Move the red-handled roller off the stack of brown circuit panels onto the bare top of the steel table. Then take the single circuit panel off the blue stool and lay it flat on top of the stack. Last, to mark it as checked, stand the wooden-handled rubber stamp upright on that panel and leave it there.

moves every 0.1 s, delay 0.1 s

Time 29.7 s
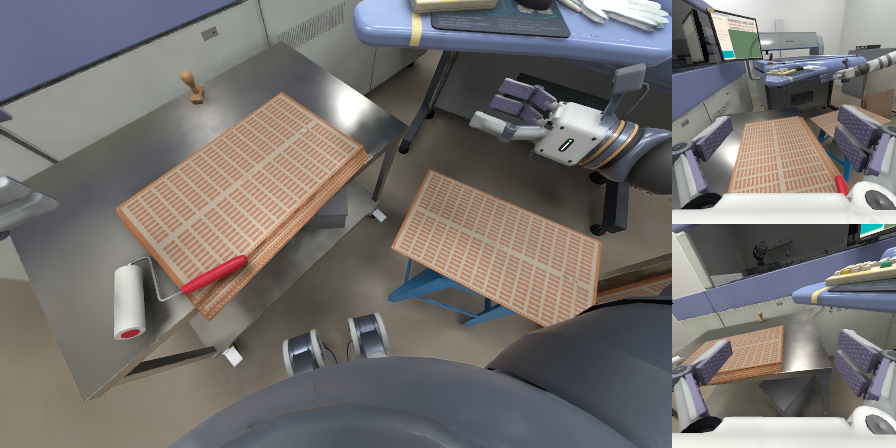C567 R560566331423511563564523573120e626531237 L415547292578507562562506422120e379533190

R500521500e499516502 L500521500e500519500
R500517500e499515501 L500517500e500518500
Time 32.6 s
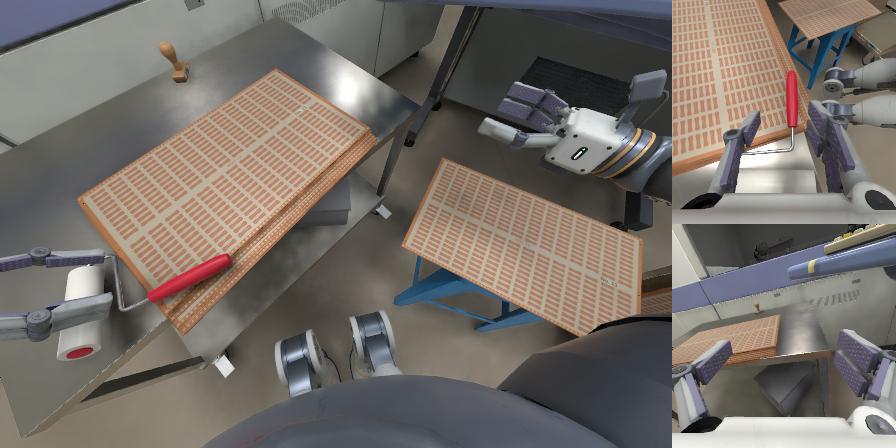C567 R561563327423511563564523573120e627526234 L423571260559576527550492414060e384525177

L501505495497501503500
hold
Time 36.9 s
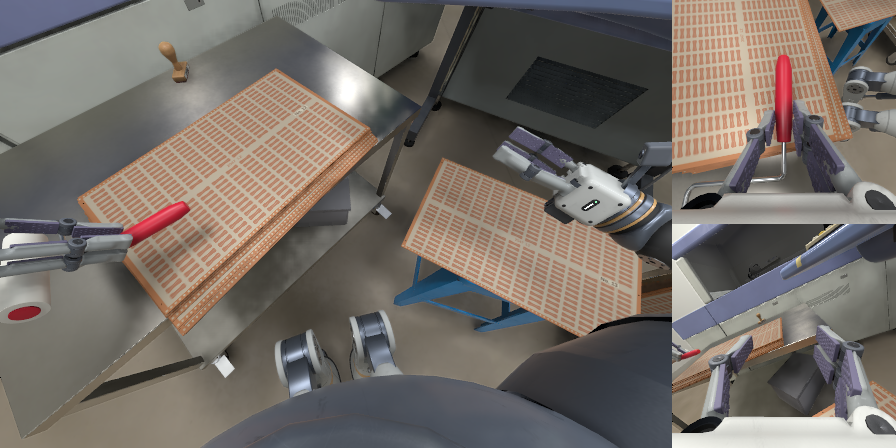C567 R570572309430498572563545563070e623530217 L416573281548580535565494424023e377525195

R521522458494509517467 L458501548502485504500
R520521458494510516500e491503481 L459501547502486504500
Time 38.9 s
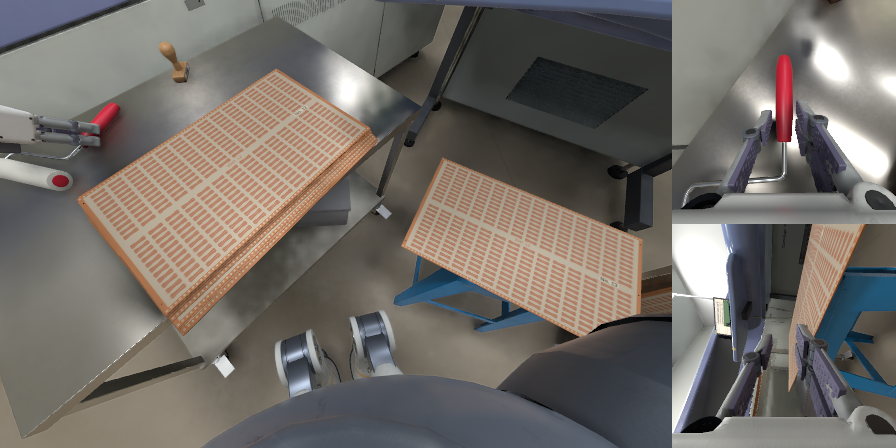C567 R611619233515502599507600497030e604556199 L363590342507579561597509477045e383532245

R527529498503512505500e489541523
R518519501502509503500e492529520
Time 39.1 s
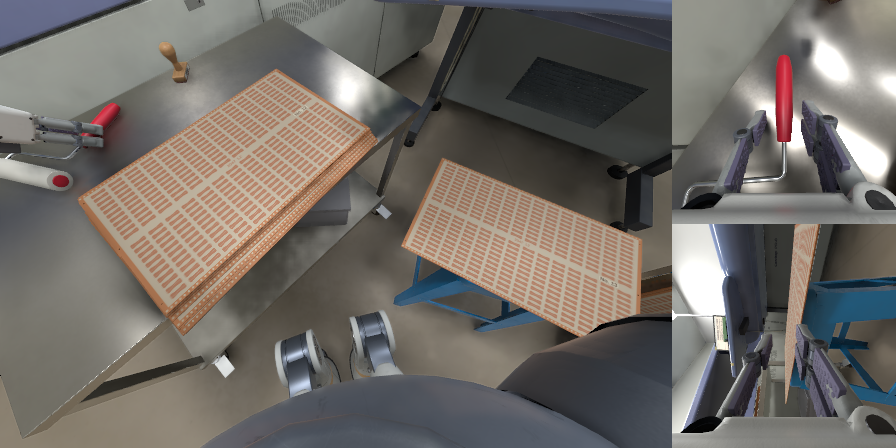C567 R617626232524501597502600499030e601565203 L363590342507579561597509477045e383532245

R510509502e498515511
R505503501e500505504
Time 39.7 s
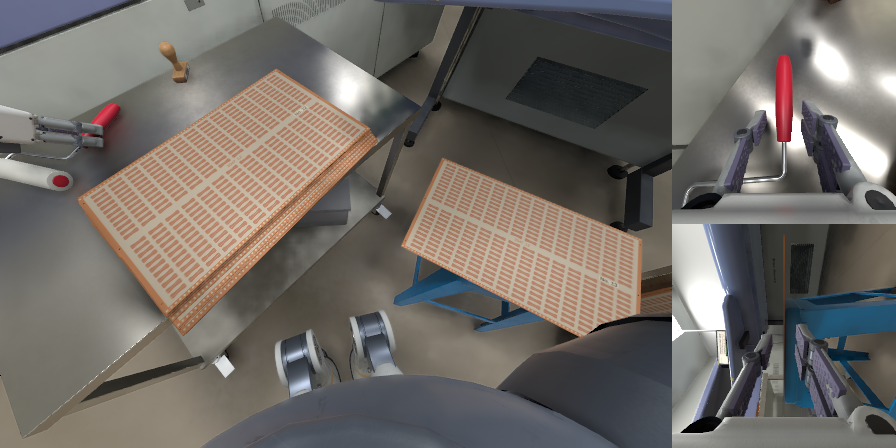C567 R621629232530500595500600500030e600569206 L363590342507579561597509477045e383532245

R504500508 L499492494
R508500515e508495504 L499480489500500501520
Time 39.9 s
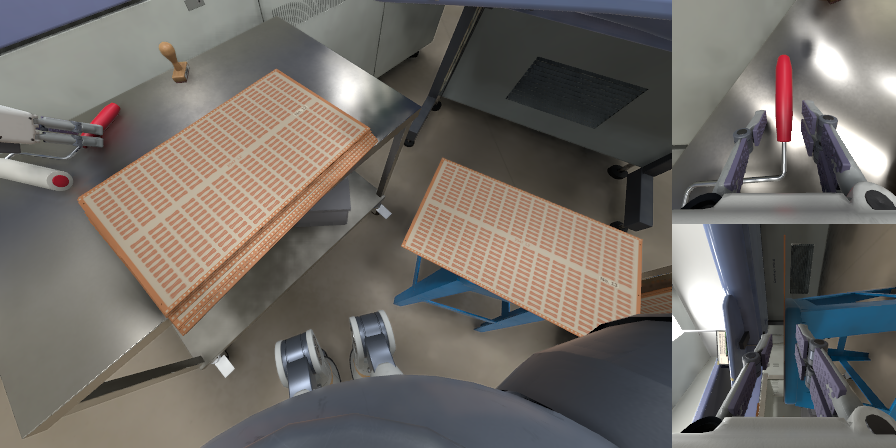C567 R622629233530500595500600500029e601569207 L363589341507579561597509477045e382531243

R513500523e510491504 L498467485
R516500527e510491504 L498458485
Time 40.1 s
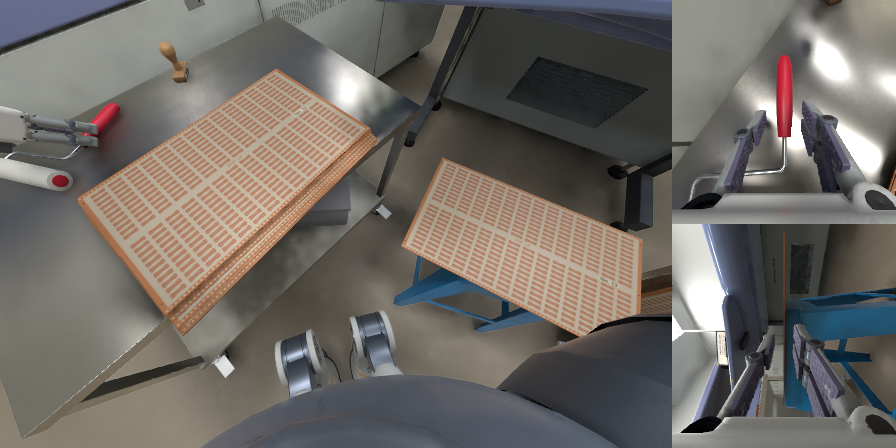C567 R623629236530500595500600500016e603567208 L363585339506579561597510477045e380528239

R515500526e510492506 L499452489
R511500520 L500458493500501499500
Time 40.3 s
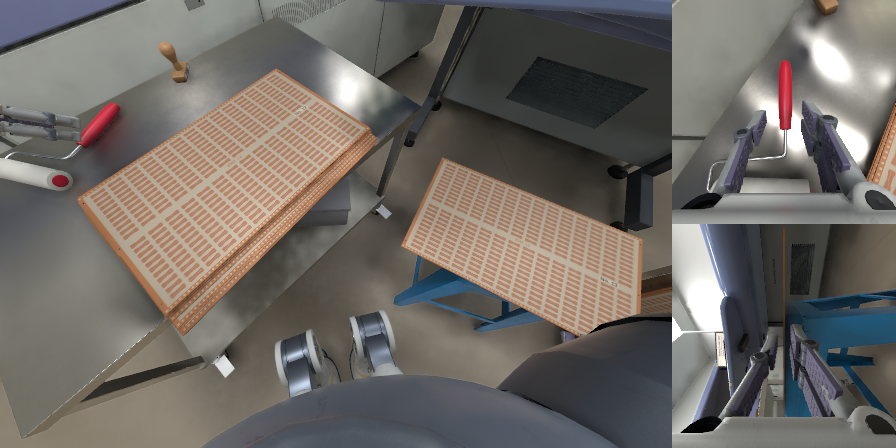C567 R626630241530500595500600501016e605566209 L363576336506579561597510477052e379525236

R509500516 L500468495
R506500511 L500482497
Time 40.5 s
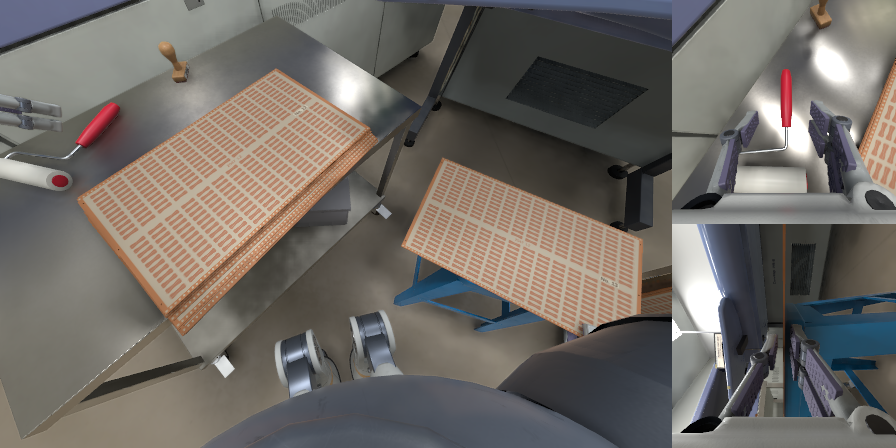C567 R628629245530500595500600500016e606565210 L362568335507579561597510476065e379522235

L500492499
hold
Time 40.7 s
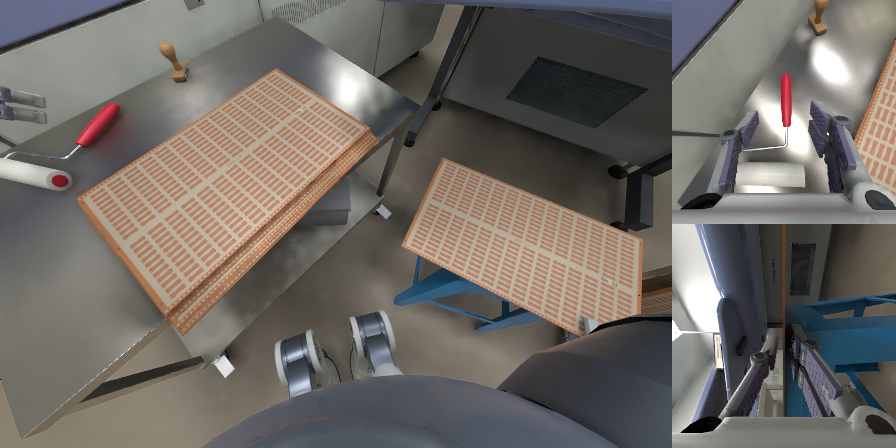C567 R629629247530500595500600500016e607565211 L363565334507579561597510476065e379521235

hold
hold
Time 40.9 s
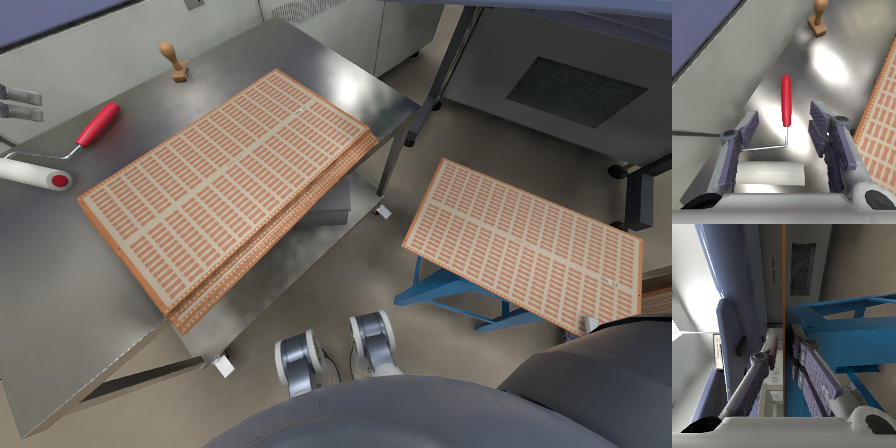C567 R629629247530500595500600500016e607565211 L363565334507579561597510476065e379521235

R500500500500500500484
hold
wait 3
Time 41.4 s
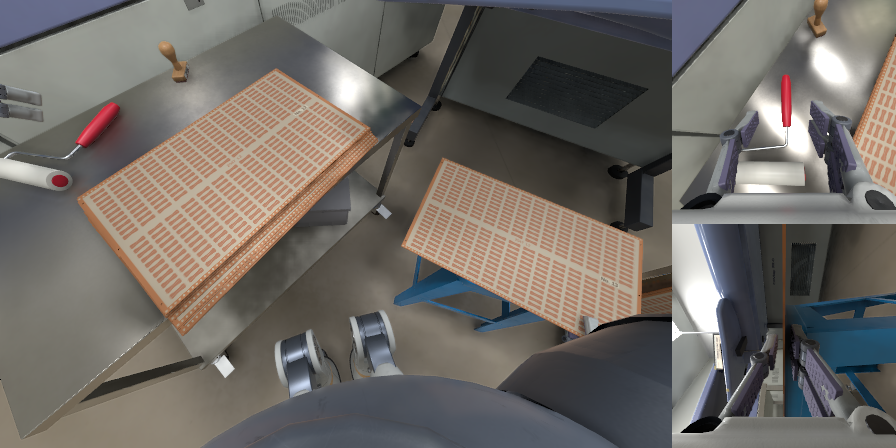C567 R629629247530500595500600500013e607565211 L363565334507579561597510476065e379521235

hold
R500496500
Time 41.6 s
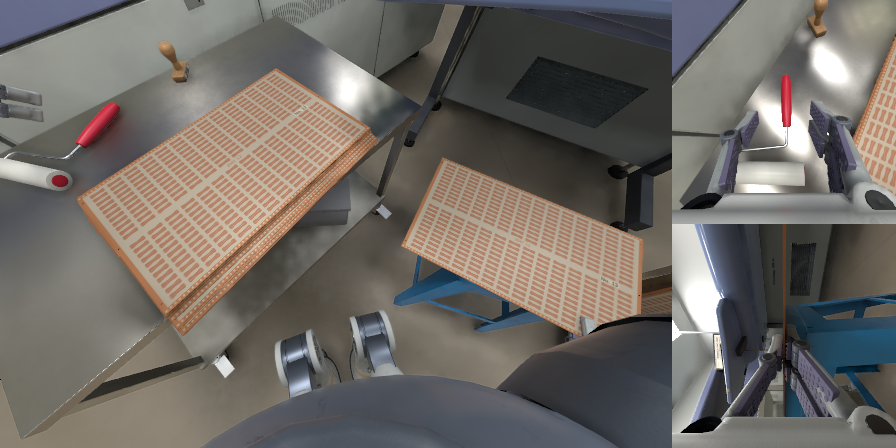C567 R629629247530500595500600500001e607565211 L363565334507579561597510476065e379521235

R500489500
R500479500
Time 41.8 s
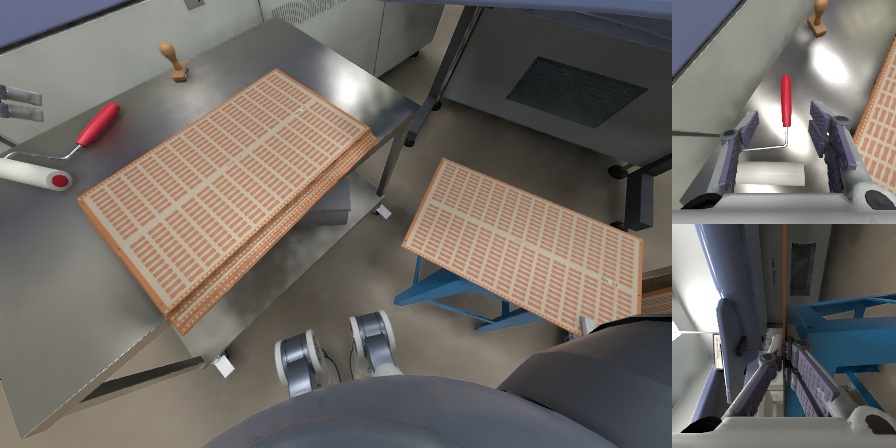C567 R629628247530500595500600500001e608563211 L363565334507579561597510476065e379521235

R500469500500500500500e518468498
R500465500
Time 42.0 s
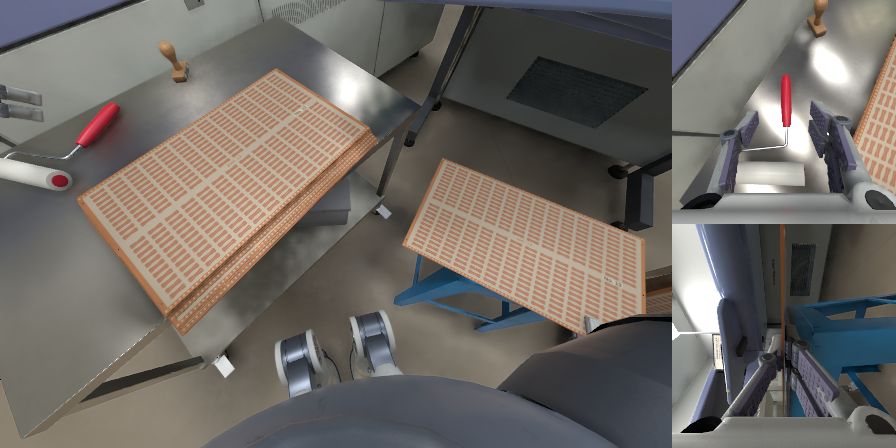C567 R629625247531503595500600497001e613556211 L362565334507579561597510476065e379521235

R500469501
R500479501e503490497
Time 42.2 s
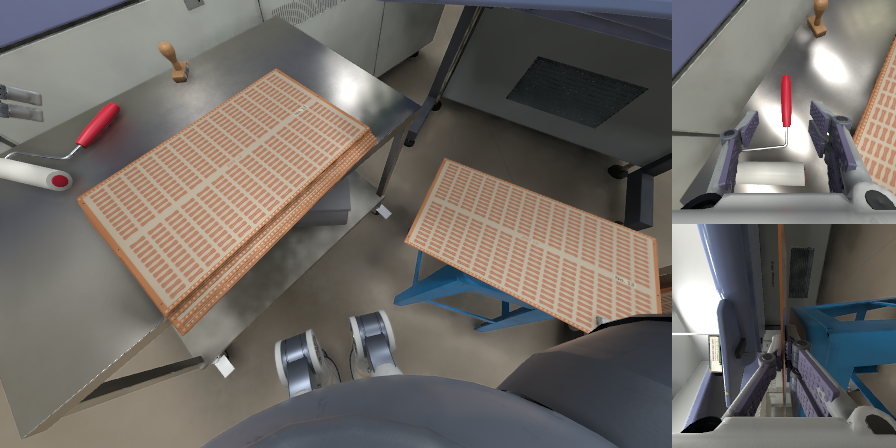C567 R629617247530504595501600496002e616550211 L362565334507579561597510476065e379521235

R500489501
hold
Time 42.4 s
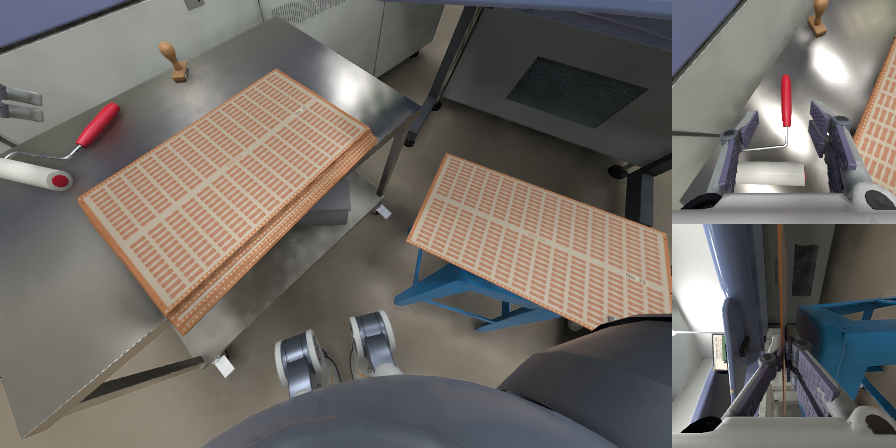C567 R630615247530503595501600497001e616548211 L362565334507579561597510476065e378521235

R499498500
hold
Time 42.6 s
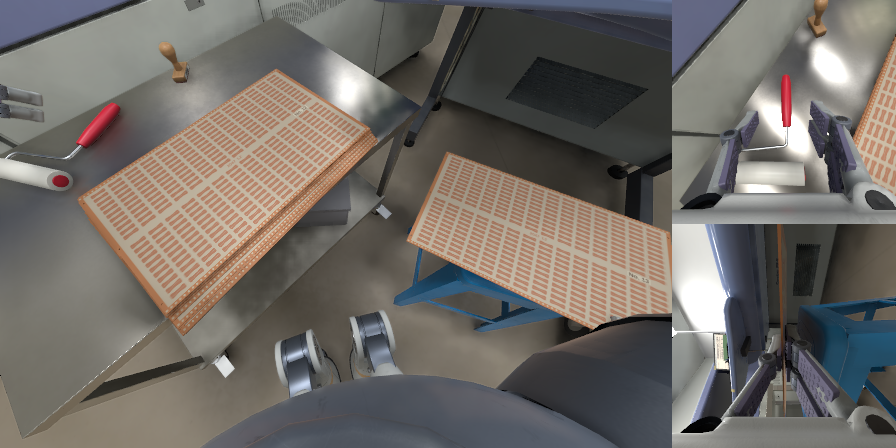C567 R629615247530503595501600497002e616548211 L362565334507579561597510476065e379521235

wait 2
R501493505
R503486511e504493501
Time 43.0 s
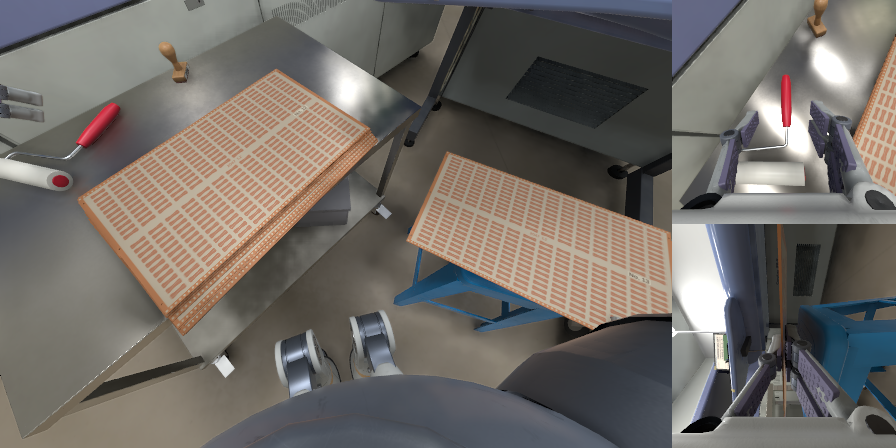C567 R629615247530503595501600497002e616548211 L362565334507579561597510476065e379521235

R506476520505500501500e507480501
R508467527506499501500e509473503
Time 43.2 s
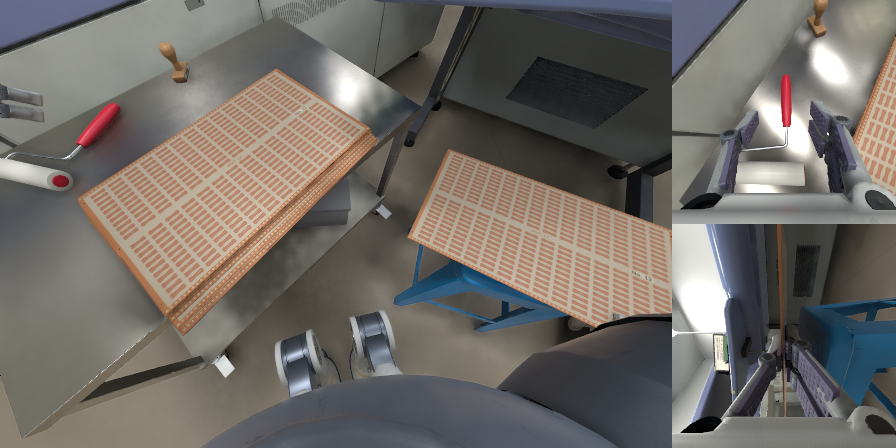C567 R630612250531503595501600496002e618543212 L362565334507579561597510476065e379521235

R509459534507499501500e510467506
R507456538507498501500e508466507 Le500500500
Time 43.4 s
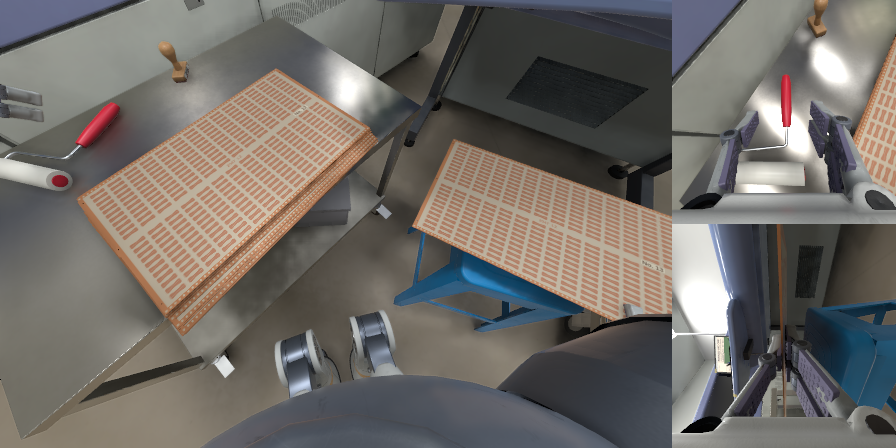C567 R632605255531503595501600497002e621535214 L362564334507579561597510476065e379521235

R502456542508498501500e508467513
R494458544508498501500
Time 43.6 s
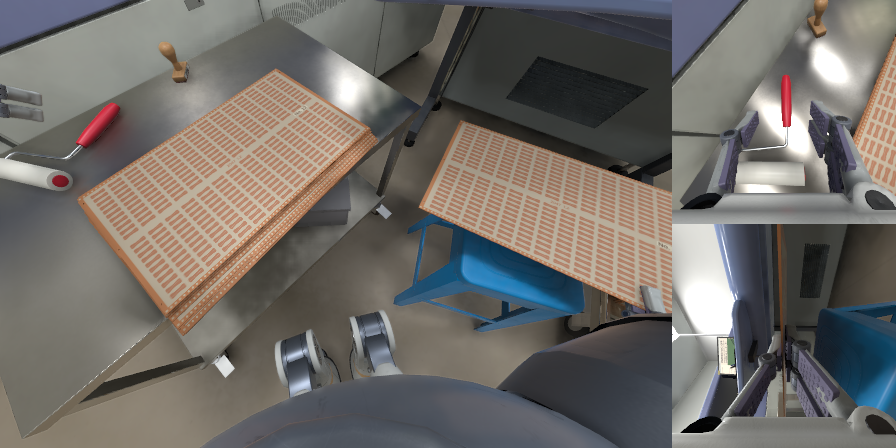C567 R633597263531502595500600498002e623527217 L362565334507579561597510476065e378522235

R484463545508495501500
R475469545507491501500
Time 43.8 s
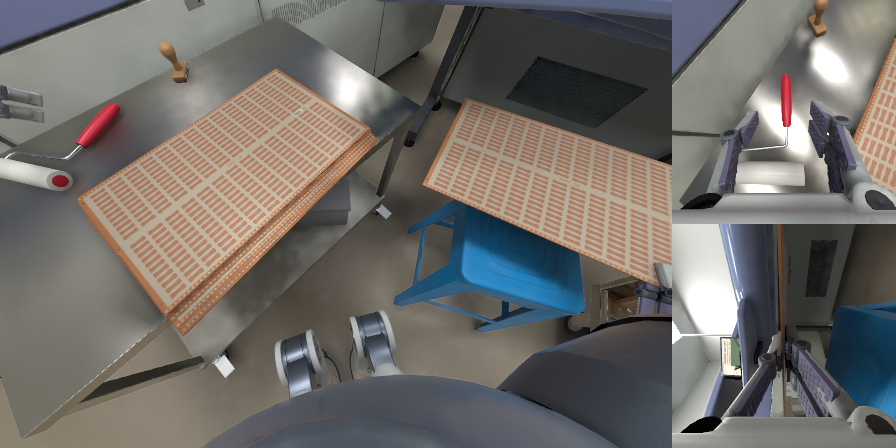C567 R632590272531500595500600500002e625522222 L362565334507579561597510476065e378522235

R466477544506487501500
R460483542505487501500
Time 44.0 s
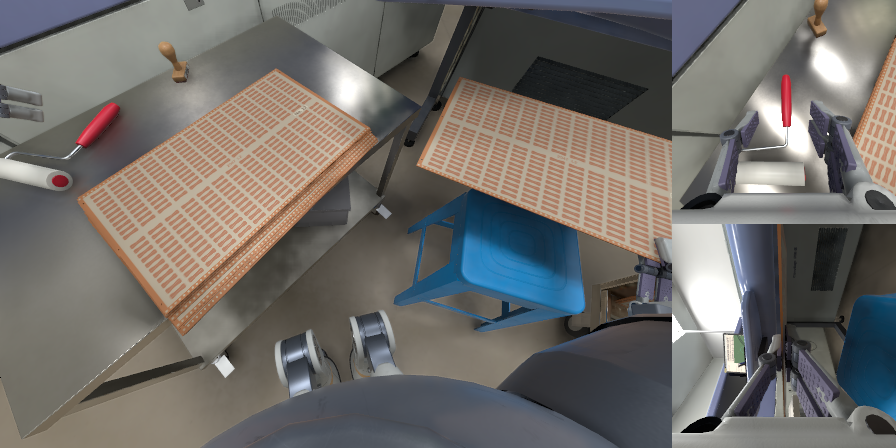C567 R626585281524499597500600501002e626518227 L362565334507579561597510476065e378522235

R454489538505487502500
R451493536505488502500
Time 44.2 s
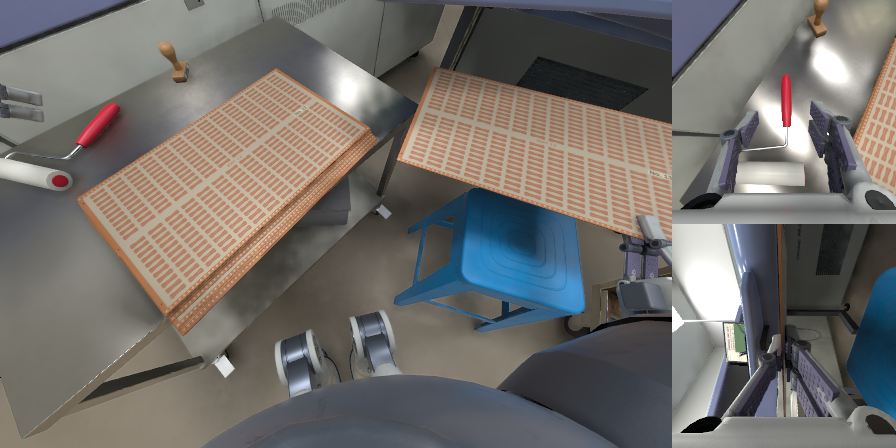C567 R618582289516499599500600501002e626517230 L362565334507579561597510476065e379522235

R450496534505488502500
R450497533504488502500
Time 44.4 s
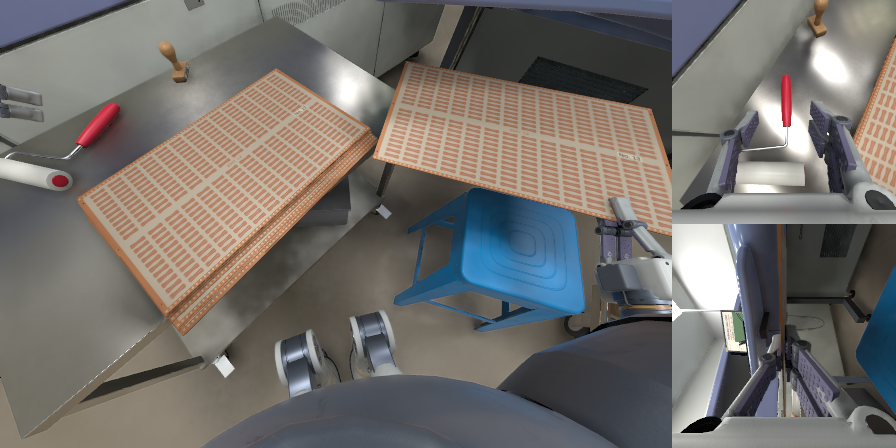C567 R609582295509498600500600502002e627520234 L362565334507579561597510476065e379522235

R448497532504488503500
R446498530503487503500
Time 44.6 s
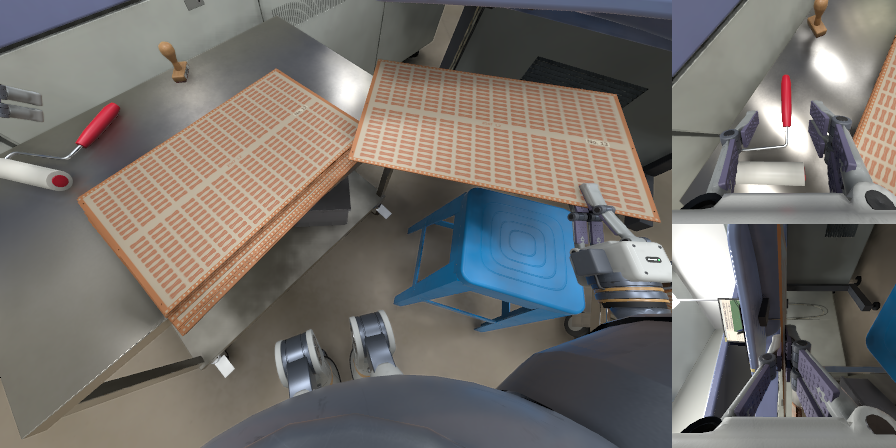C567 R599582302501498600500600502002e627523239 L362565334507579561597510476065e379522235

R446498527503487503500
R444497525503486502500
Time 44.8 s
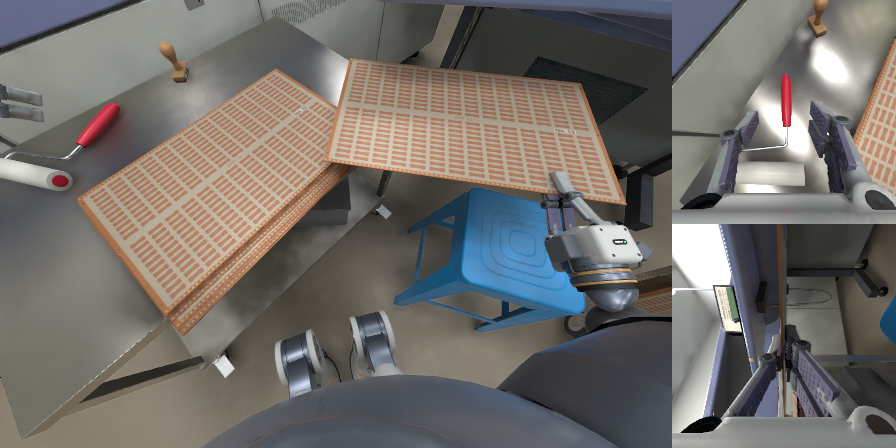C567 R588582308494498600499600501002e627526245 L362565334507579561597510476065e379522235

R444497522504486503500
R442497520503485503500
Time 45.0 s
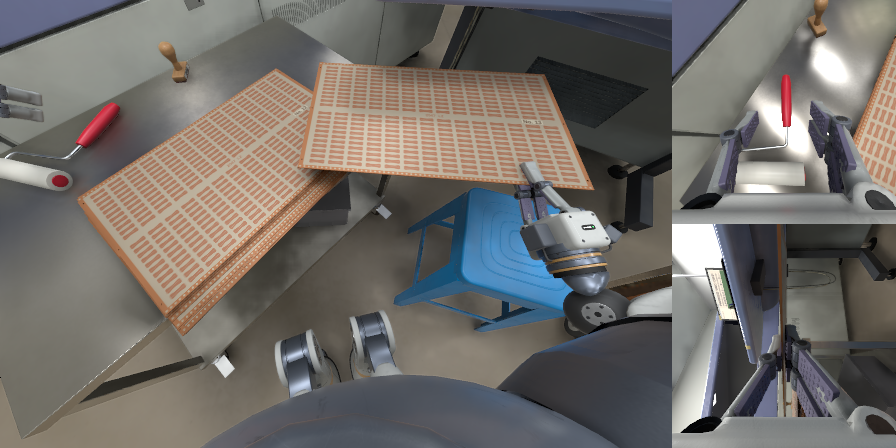C567 R575582313483498599499600502002e626530254 L362565334507579561597510476065e379522235

R441497516503484503500
R441497514503484503500e477514556
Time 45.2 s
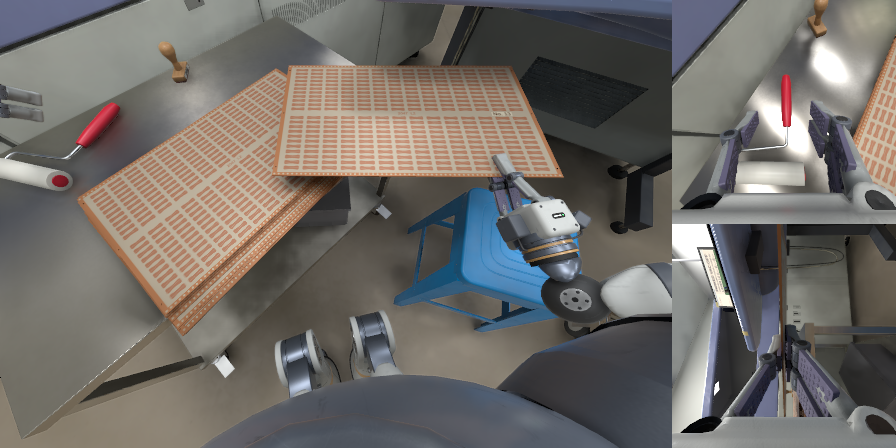C567 R566582316476498597499600501002e623532265 L363565334507579561597510476065e379522235

R441497512503485503500e474515552
R441498511502485503500
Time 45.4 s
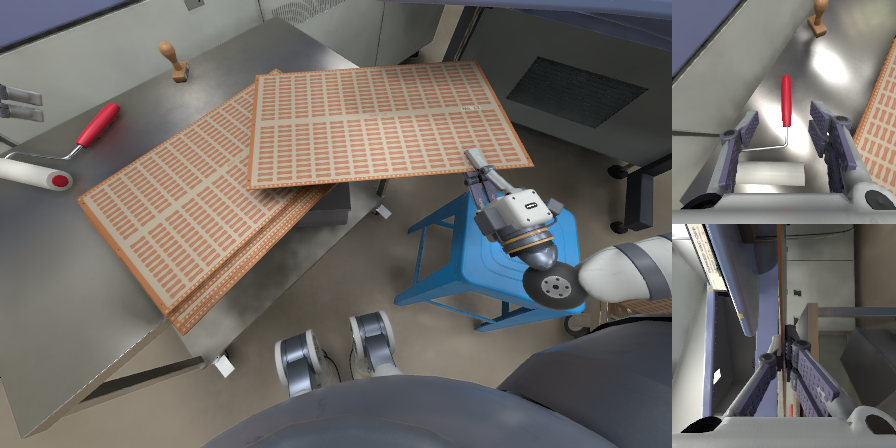C567 R552582319464498593499600502002e619535275 L362565334507579561597510476065e379522235

R442498508502484503500
R444497505502482504500
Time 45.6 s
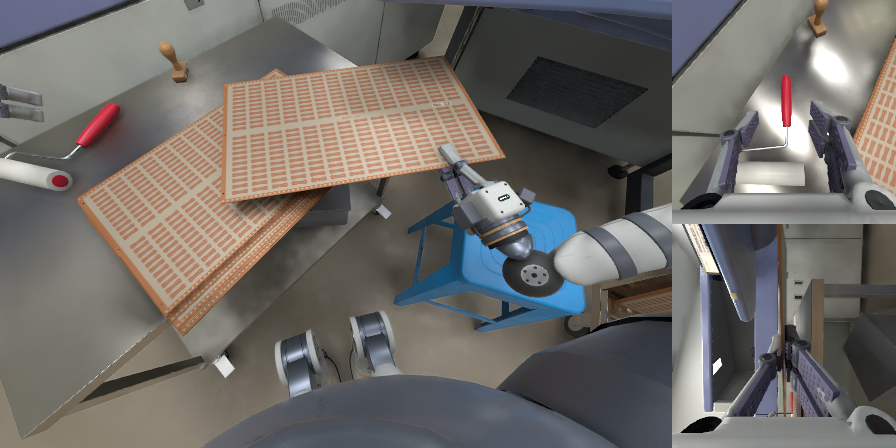C567 R540582321455499589499600501002e614536283 L362565334507579561597510476065e379522235

R450497502502481504500
R455497500502481504500
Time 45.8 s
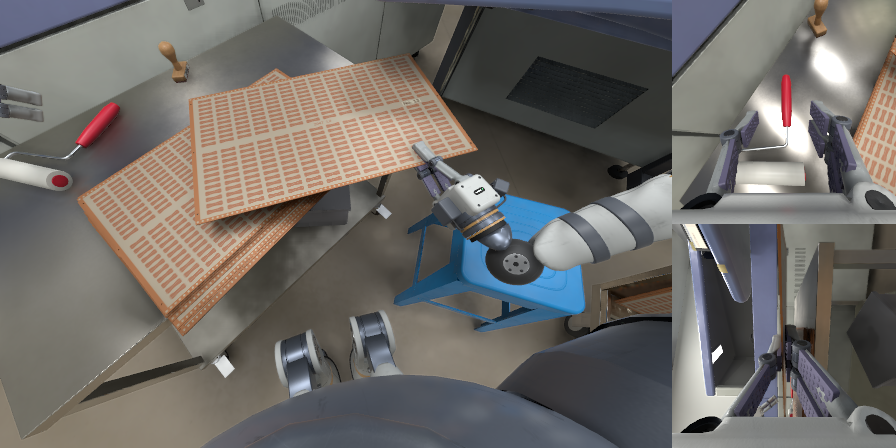C567 R530582321444498583498600501002e610536288 L363565334507579561597510476065e379522235

R457498497501481504500
R459499496501482503500
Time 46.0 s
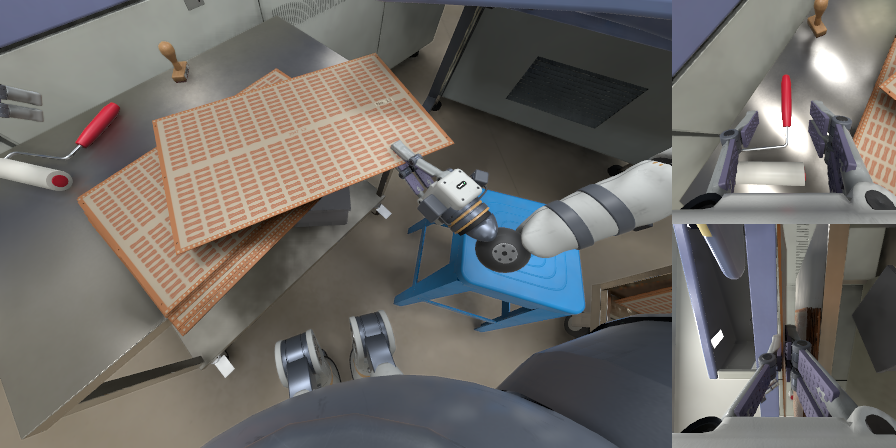C567 R524582321435497576498600501002e607536291 L362565334507579561597510476065e379522235

R467508496500485502500
R478516498500490501500
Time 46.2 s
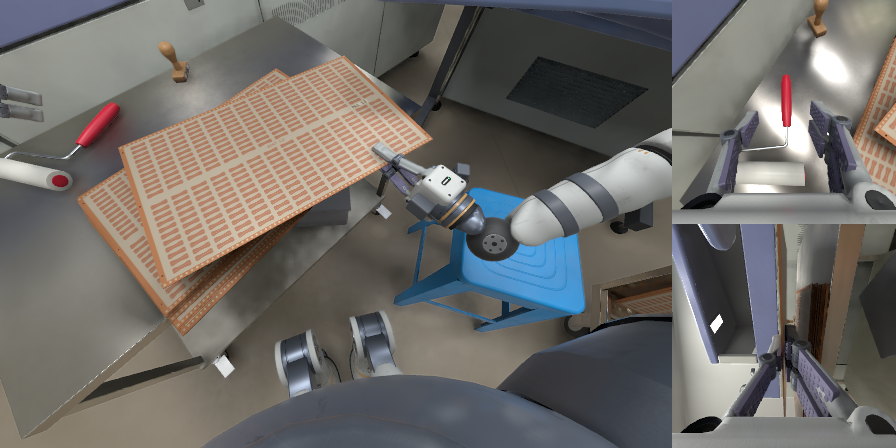C567 R514583320424498565498600501002e604535295 L363565334507579561597510476065e379522235

R489521500500496500500
R496518500500499500500
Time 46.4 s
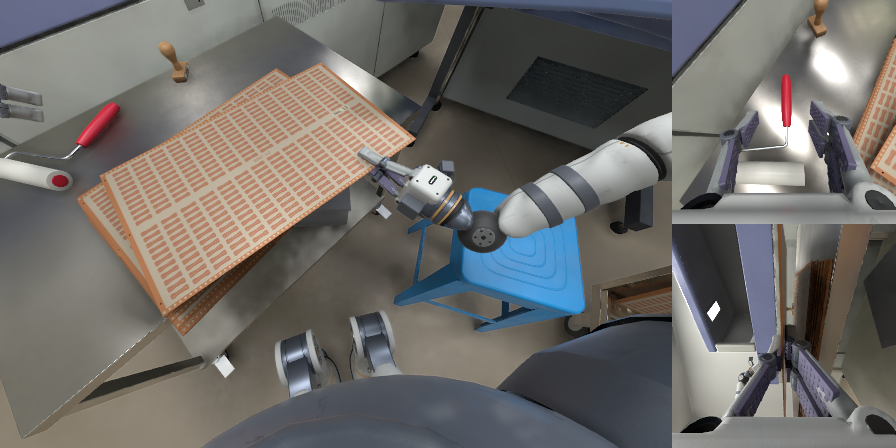C567 R512586320422499563500600501002e600537297 L363565334507579561597510476065e379522235

R500515500
R501513499499500500514
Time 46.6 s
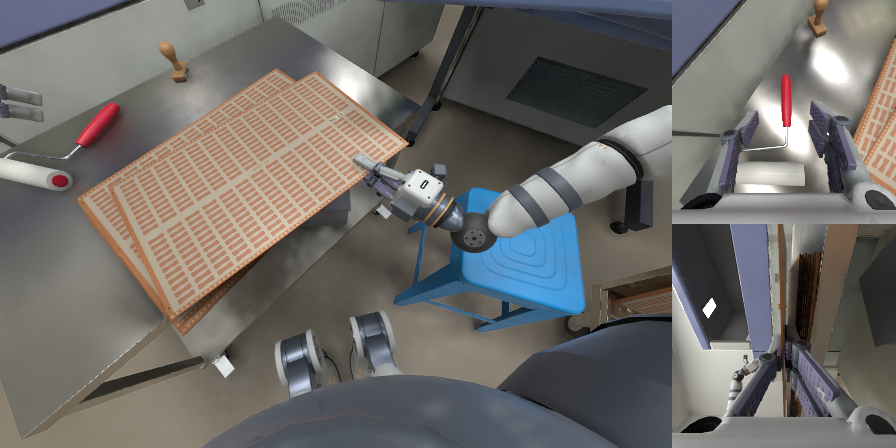C567 R511589320422500562500600501001e598540298 L363565334507579561597510476065e379522235

R500508499
R500503500
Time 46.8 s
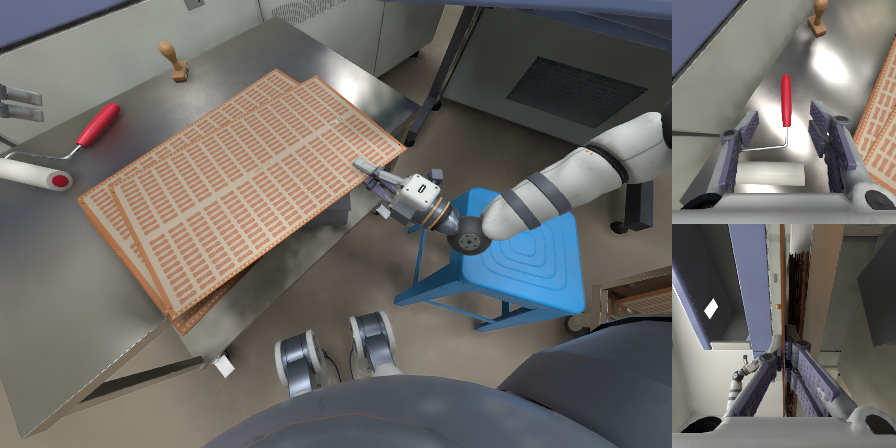C567 R511592320422500562500600500001e598541298 L362565334507579561597510476065e379522235

hold
hold
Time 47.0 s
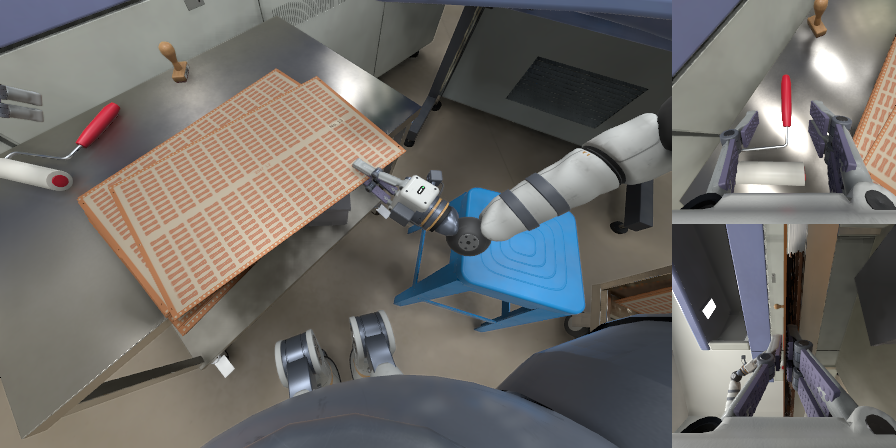C567 R511592320422500562500600500020e598541298 L362565334507579561597510476065e379522235

hold
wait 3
Le500491500
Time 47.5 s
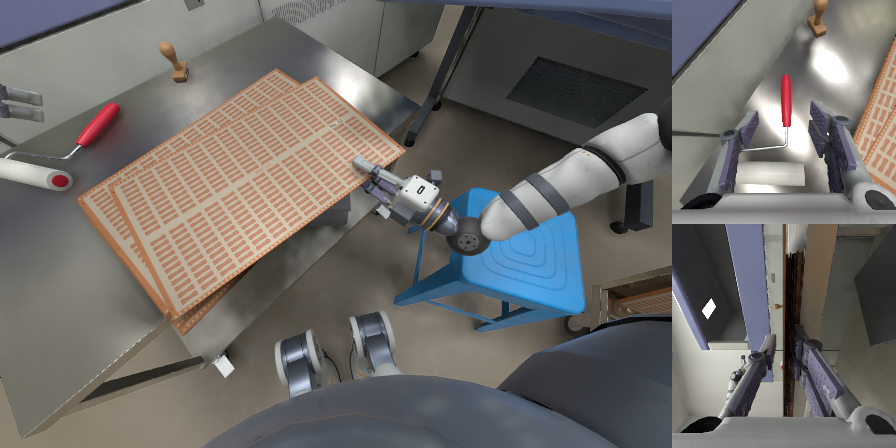C567 R511592320422500562500600500020e598541298 L363565334507579561597510476065e379522235

Re500500500 Le501484500
Re500500500 Le502481501
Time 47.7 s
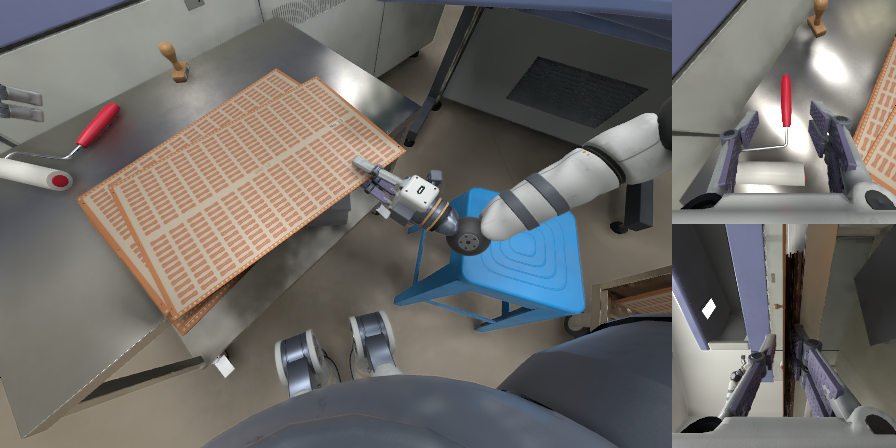C567 R511592320422500562500600500020e598541298 L363565334507579561597509476065e379519235

L500500500e503482502
Le504481502
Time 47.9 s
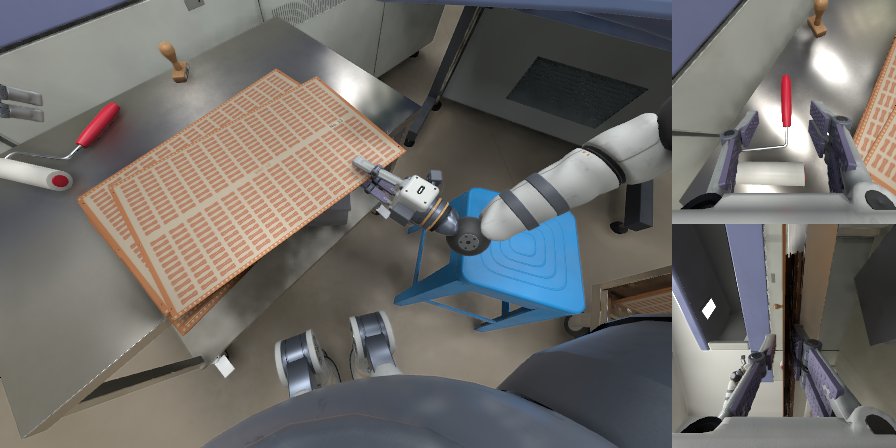C567 R511592320422500562500600500020e598541299 L363565334507579561597510476065e379515235

Le504482504
Le505482505
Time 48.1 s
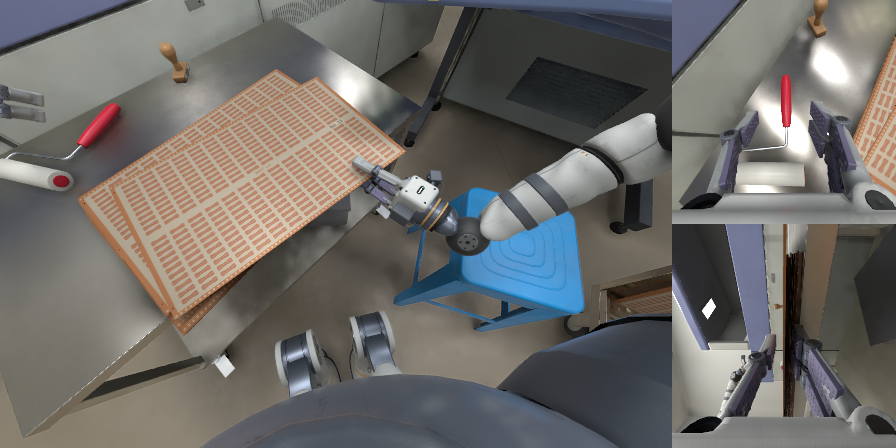C567 R511593320422500562500600500020e597541299 L362565334507579561597510476065e380512236

Le506481506
Le507481506
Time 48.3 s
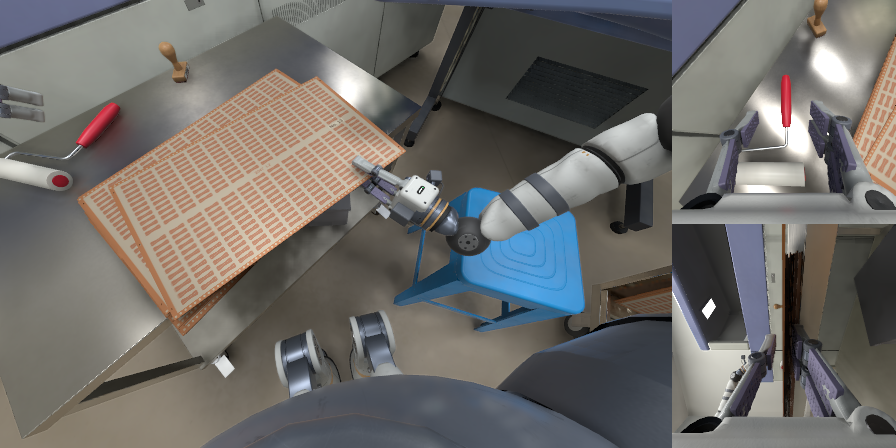C567 R511592320422500562500600500020e598541299 L363565334507579561597509476065e381508237

Le507483507
Le508484507
